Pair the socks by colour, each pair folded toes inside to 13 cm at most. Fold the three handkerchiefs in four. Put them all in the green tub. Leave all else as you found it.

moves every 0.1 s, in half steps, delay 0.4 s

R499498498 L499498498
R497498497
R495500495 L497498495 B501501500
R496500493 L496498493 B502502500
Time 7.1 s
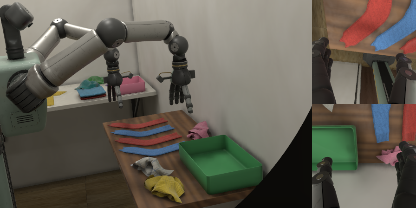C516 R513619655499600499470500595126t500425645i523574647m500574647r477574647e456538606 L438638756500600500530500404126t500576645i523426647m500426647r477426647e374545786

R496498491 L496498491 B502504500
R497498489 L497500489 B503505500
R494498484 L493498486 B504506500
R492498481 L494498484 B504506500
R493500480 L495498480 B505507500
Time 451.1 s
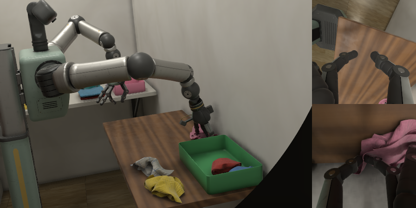C516 R540665683529595509470500595000t500490644i523588641m500507644r477584643e477570621 L437643781499600500589501545024t500522645i523398629m500480646r477400631e388546829

R489468501t500503499i500500499m500497499
R489466501i500502499
R487464501i500501499
R483462504501498498500i500498501
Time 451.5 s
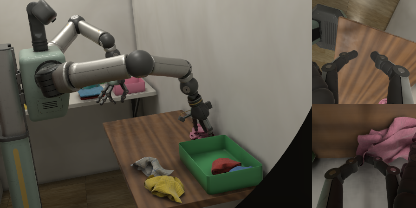C516 R539660683530595509470501595000t500490644i523591638m500507645r477588640e477567620 L437643781499600500589501545024t500522645i523398629m500480646r477400631e388546829

R478460507i500498501r500501499
R475458508501498496500i500497501
R471458509i500497501e493474496
R468456512501500498500
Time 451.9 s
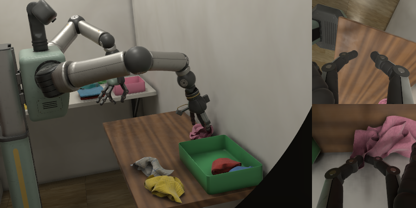C516 R537653684530595509470501595000t500490644i523591639m500508645r477592638e475564618 L437643781499600500589501545024t500522645i523398629m500480646r477400631e388546829

R467456514501498498500i500499501
R465458514501498498500
R465458514501500496500
R465460514
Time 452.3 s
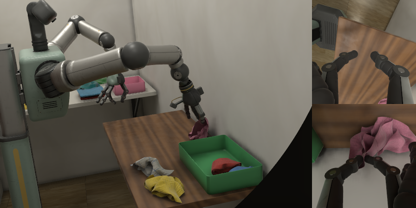C516 R531643686533594509469501595000t500490644i523586640m500508645r477590639e474558617 L437643781499600500589501545024t500522645i523398629m500480646r477400631e388546829

R467462514501498498500
R470466513
R475470510e490470506
R479476509501500498500e487462509
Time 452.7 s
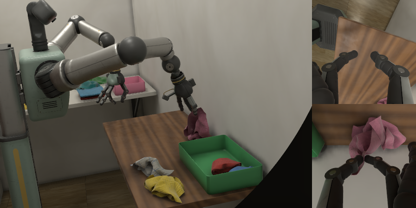C516 R524635689535593510468502595000t500490644i523587641m500508645r477590639e472554616 L437643781499600500589501545024t500522645i523398629m500480646r477400631e388546829

R486484505
hold
hold
hold
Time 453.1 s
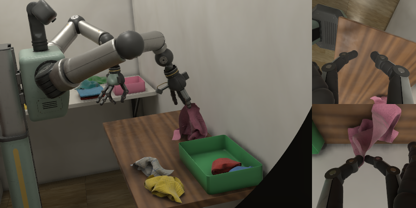C516 R519629692536593510467502594000t500490644i523586641m500508645r477590639e470548616 L437643781499600500589501545024t500522645i523398629m500480646r477400631e388546829

hold
hold
hold
hold
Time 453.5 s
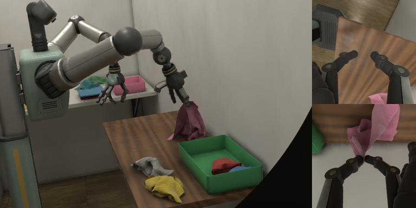C516 R518628692536593510467502595000t500490644i523586641m500508645r477590639e469547616 L437643781499600500589501545024t500522645i523398629m500480646r477400631e388546829

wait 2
R491486502502500499500
R484474506505500497500
R479464509506500493500
R477460510508500494500
R473454516510500494500e486476492
R471450517510500492500e477460494
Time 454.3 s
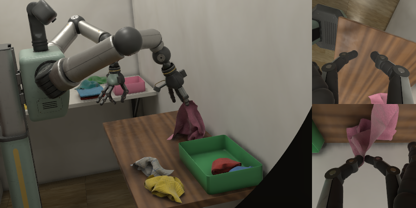C516 R517626693537592512467501595000t500490644i523586641m500508645r477590639e469547615 L437643781499600500589501545024t500522645i523398629m500480646r477400631e388546829

R468448519511502490500e477462494
R466446520511502490500e481474493
R468448521512500493500e486482492
R470448521512498493500
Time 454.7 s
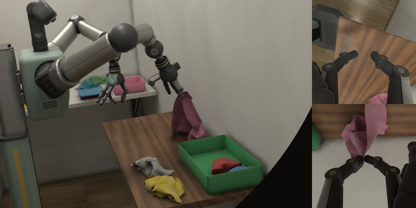C516 R512616696542589518467496594000t500490644i523586641m500508645r477590639e465541613 L437643781499600500589501545024t500522645i523398629m500480646r477400631e388546829

R470450521514498493500
R470452521514498493500
R470456519512498493500
R472458520512498495500
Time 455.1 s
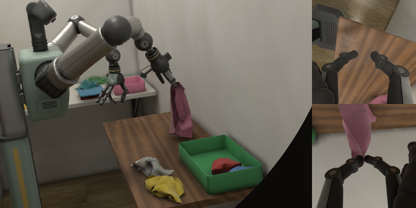C516 R505605701548584525467490594000t500490644i523586641m500508645r477590639e461536611 L437643781499600500589501545024t500522645i523398629m500480646r477400631e388546829

R474464520512498495500
R479468517510498494500
R482472514509498496500
R485478511507498498500
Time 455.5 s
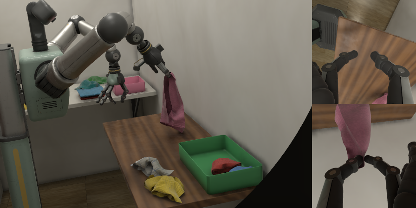C516 R499595705551579534465483592000t500490644i523586641m500508645r477590639e458534609 L437643781499600500589501545024t500522645i523398629m500480646r477400631e388546829

R490488506
hold
hold
hold
